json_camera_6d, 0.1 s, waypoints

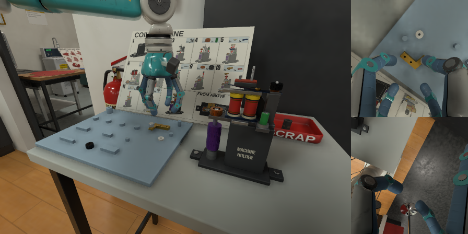R 345 -77 98, 0 91 41, 75 27 -61, 30, tips 0 -21 111, 94 0 111, 0 22 111, -93 0 111. L -36 -28 405, 0 92 40, -40 37 -84, 55, tips 0 34 123, 34 0 123, 0 -34 123, -34 0 123. Base. Head 22 24. Camera 215, 0 -91 -41
{"right": {"position": [0.345, -0.077, 0.098], "rotation": [0.665, -0.305, 0.681, 0.746, 0.267, -0.610], "gripper": 0.030, "thumb": [0.000, -0.021, 0.111], "index": [0.094, 0.000, 0.111], "middle": [0.000, 0.022, 0.111], "ring": [-0.093, 0.000, 0.111]}, "left": {"position": [-0.036, -0.028, 0.405], "rotation": [0.916, 0.160, -0.369, -0.402, 0.370, -0.838], "gripper": 0.055, "thumb": [0.000, 0.034, 0.123], "index": [0.034, 0.000, 0.123], "middle": [0.000, -0.034, 0.123], "ring": [-0.034, 0.000, 0.123]}, "base": [0.000, 0.000, 0.000], "head": [0.384, 0.420]}

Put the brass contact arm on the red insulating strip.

{"right": {"position": [0.345, -0.077, 0.098], "rotation": [0.665, -0.305, 0.681, 0.746, 0.267, -0.610], "gripper": 0.030, "thumb": [0.000, -0.022, 0.111], "index": [0.097, 0.000, 0.108], "middle": [0.000, 0.022, 0.111], "ring": [-0.097, 0.000, 0.108]}, "left": {"position": [-0.037, -0.002, 0.418], "rotation": [0.920, 0.152, -0.362, -0.393, 0.369, -0.842], "gripper": 0.055, "thumb": [0.000, 0.034, 0.123], "index": [0.034, 0.000, 0.123], "middle": [0.000, -0.034, 0.123], "ring": [-0.034, 0.000, 0.123]}, "base": [0.000, 0.000, 0.000], "head": [0.381, 0.411]}
